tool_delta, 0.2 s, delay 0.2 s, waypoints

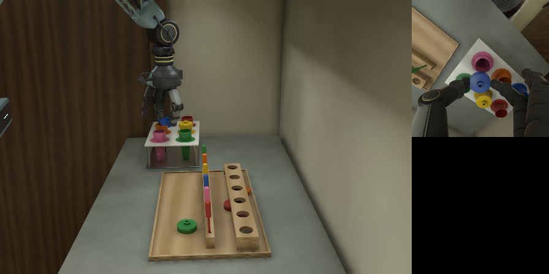R -136 410 1375, 0 100 0, -61 0 80, 43, tips 0 -35 175, 30 96 176, 0 32 178, -30 95 176. Camera 570, -1 33 94, 100 2 0

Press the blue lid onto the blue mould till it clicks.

R453596498499499468486t500505499i500500500m500492498r500501500
